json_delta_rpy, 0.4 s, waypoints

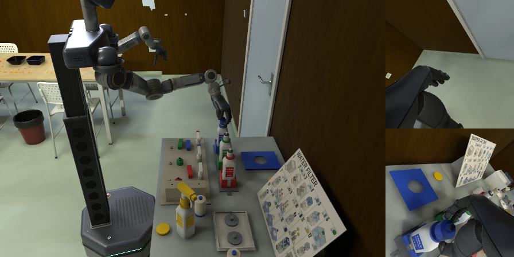R 620 -174 199, 0 -1 -100, 28 -96 0, 43, tips 13 18 124, 24 75 125, 7 75 126, -10 41 59, -22 40 53. L 412 500 313, 0 0 -100, -79 -62 0, 96, tips 15 12 123, 21 -106 124, 4 -106 125, -13 -107 122, -28 -104 102. Base. Camera 104 -1419 986, 23 82 -53, 96 -27 0

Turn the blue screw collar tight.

{"right": {"position": {"x": -0.5, "y": 0.1, "z": -6.9}, "grip": 0.43, "thumb": {"thumb_x": 1.7, "thumb_y": 0.8, "thumb_z": 0.0}, "index": {"index_x": 0.0, "index_y": 0.3, "index_z": 0.0}, "middle": {"middle_x": 0.0, "middle_y": -0.5, "middle_z": 0.0}, "ring": {"ring_x": 0.0, "ring_y": 1.0, "ring_z": 4.0}, "little": {"little_x": 0.4, "little_y": -0.1, "little_z": 6.1}}, "left": {"position": {"x": 0.0, "y": -0.2, "z": -0.1}, "rotation": {"roll": 0.1, "pitch": 0.0, "yaw": 0.0}}, "base": {"forward": 0.0, "left": -0.1, "turn_left": 0.0}}
